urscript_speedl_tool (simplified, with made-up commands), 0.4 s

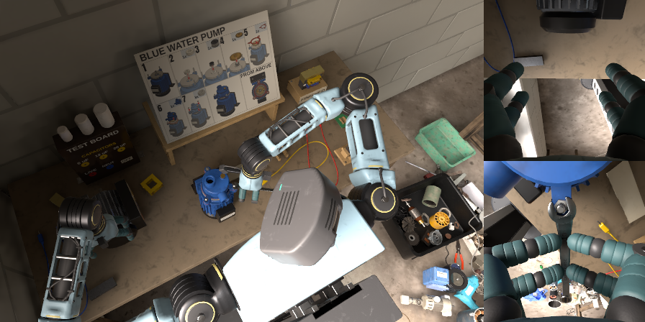R 65 1040 430, 0 100 0, 13 0 99, 4, tips 19 -10 108, 19 11 108, -19 9 109, -19 -8 108. L -313 986 255, 0 100 0, 88 0 48, 86, tips 19 51 131, 19 -51 131, -19 -51 131, -19 51 132. Base. Camera 2009, 3 89 45, 100 -4 0

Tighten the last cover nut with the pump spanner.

right: speedl(in_tool([0.001, -0.015, 0.000, 0.00, 0.00, 0.34]), a=5)
right: rq_move(255)
right: set_thumb([0.000, 0.000, 0.000])
right: set_index([0.000, 0.000, 0.000])
right: set_middle([0.000, -0.002, -0.002])
right: set_ring([0.000, 0.000, 0.000])
left: speedl(in_tool([0.000, 0.000, 0.000, 0.00, 0.00, 0.00]), a=5)
left: rq_move(57)
left: set_thumb([0.000, 0.000, 0.000])
left: set_index([0.000, 0.000, 0.000])
left: set_middle([0.000, 0.000, 0.000])
left: set_ring([0.000, 0.000, 0.000])
set_base([0.000, 0.000, 0.000])
